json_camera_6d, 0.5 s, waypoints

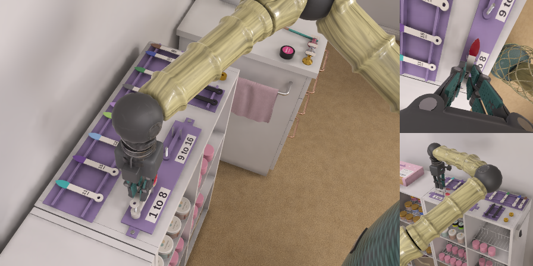R -126 113 892, -9 60 79, 95 30 -12, 13. Camera 862, 9 -60 -79
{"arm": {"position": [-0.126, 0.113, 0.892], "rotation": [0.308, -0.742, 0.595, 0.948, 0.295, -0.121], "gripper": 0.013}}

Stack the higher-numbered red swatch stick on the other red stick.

{"arm": {"position": [-0.124, 0.117, 0.893], "rotation": [0.351, -0.728, 0.589, 0.932, 0.329, -0.149], "gripper": 0.000}}
